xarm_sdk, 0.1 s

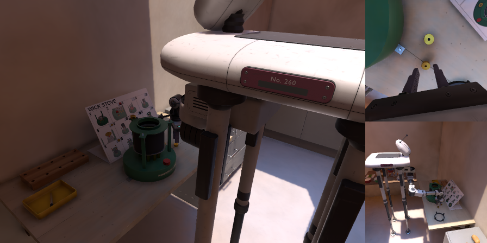R 600 -354 50, 0 0 -100, 78 -63 1, 36. Base. Camera -98 585 725, 52 -74 -44, -81 -59 3
arm.set_servo_cartesian([599.8, -354.3, 50.2, 179.7, 0.0, 51.2])
arm.set_gripper_position(279)
base.move(0.0, 0.0, 0.0)

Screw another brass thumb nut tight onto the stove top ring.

arm.set_servo_cartesian([597.2, -355.4, 28.2, 179.7, 0.0, 51.2])
base.move(0.1, 0.0, 0.0)
